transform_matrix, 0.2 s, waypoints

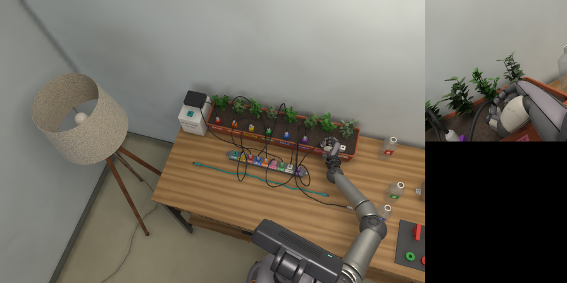R 715 -21 941, 57 76 -32, 80 -60 0, 0, tips 16 29 89, 17 41 90, 6 38 53, -8 36 47. Base. Camera -79 6 2460, 38 27 -89, 33 -93 -15
matrix: 0.193 0.799 0.569 0.715 0.260 -0.601 0.756 -0.021 0.946 0.003 -0.324 0.941; gripper: 0.000; thumb: 0.016 0.029 0.089; index: 0.017 0.041 0.090; middle: 0.006 0.038 0.053; ring: -0.008 0.036 0.047
base: 0.000 0.000 0.000

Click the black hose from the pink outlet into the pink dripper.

matrix: 0.199 0.802 0.564 0.713 0.262 -0.598 0.758 -0.021 0.944 -0.003 -0.329 0.943; thumb: 0.015 0.026 0.090; index: 0.015 0.052 0.091; middle: 0.006 0.036 0.058; ring: -0.008 0.034 0.052
